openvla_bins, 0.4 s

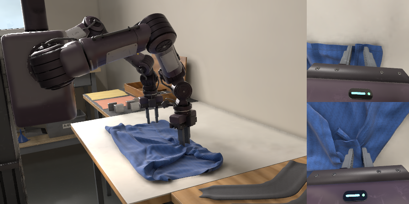R 119 157 1339, 7 97 22, 65 -22 73, 21. L -4 90 1704, 8 97 23, 98 -12 16, 29. Base. Camera 1307, -8 -97 -22

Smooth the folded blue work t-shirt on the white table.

127 128 127 128 128 128 36 130 127 129 128 128 128 63 128 128 128
